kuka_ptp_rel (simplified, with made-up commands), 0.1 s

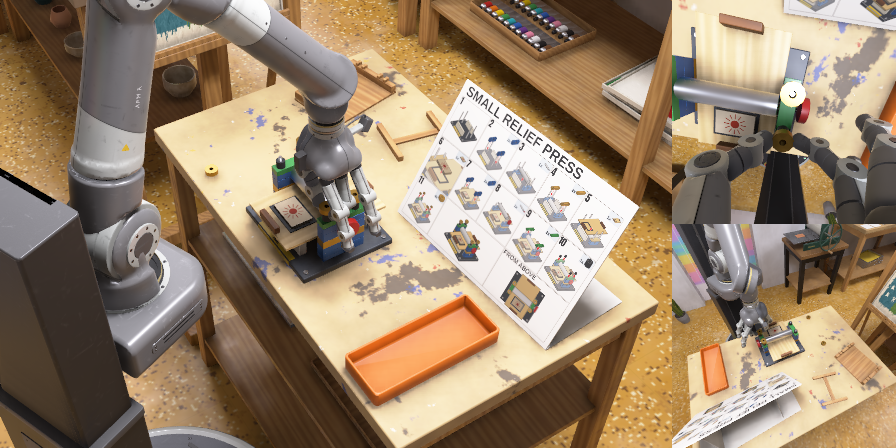R joints -4 11 -24 129 -5 48 68, 436 -120 148, 0 1 -100, -26 -97 0, 21, tips 0 -25 175, 30 96 176, 0 19 177, -30 94 176. Torso joints 779. Base. Camera -530 -834 1305, 57 41 -71, 58 -81 0

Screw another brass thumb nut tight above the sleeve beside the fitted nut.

PTP_REL {A1 -1.55, A2 0.01, A3 -1.67, A4 0.09, A5 0.51, A6 0.05, A7 10.50}
GRIP(6.5)
